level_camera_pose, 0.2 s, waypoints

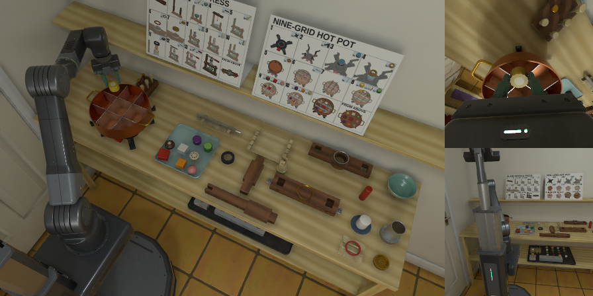R -475 1134 1050, 4 99 -13, 95 0 32, 41. Base. Camera 1336, 0 85 53, 100 0 0
R381784513504599487595500532041 B500500500

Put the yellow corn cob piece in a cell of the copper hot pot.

R381784513504599487595500532036
